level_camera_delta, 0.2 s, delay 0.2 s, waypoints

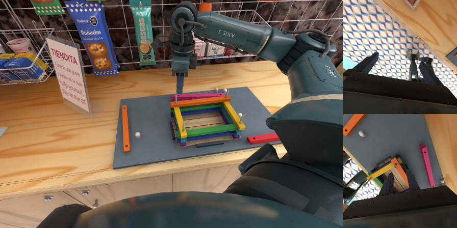R 31 304 432, -1 100 1, 14 0 99, 34. L -566 138 11, 0 100 0, 83 0 56, 110. Base. Head -34 46. Camera 475, 0 71 70, 100 0 0

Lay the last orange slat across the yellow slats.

R388524494499568501500 L500500500 B500500500
